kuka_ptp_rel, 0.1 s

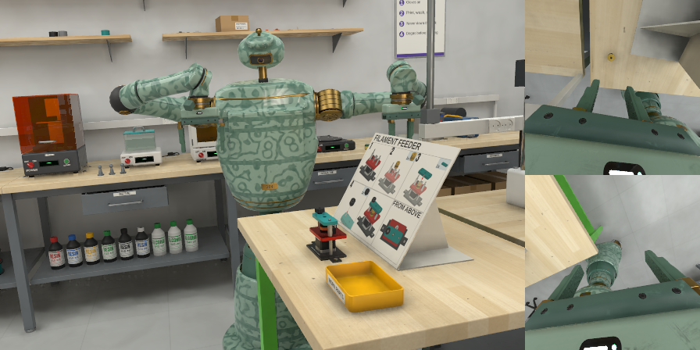R joints 114 50 -86 120 -115 122 -150, 399 -199 1102, 0 0 -100, 0 -100 0, 110. L joints 127 92 -99 123 151 -136 90, 334 432 1077, 0 0 -100, 11 -99 0, 46. Torso joints 315. Base. Camera 1752 -12 1262, -98 -1 -19, 0 100 -6

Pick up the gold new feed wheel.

L: PTP_REL {A1 -1.79, A2 1.31, A3 -2.44, A4 0.06, A5 -6.32, A6 6.05, A7 -9.61}
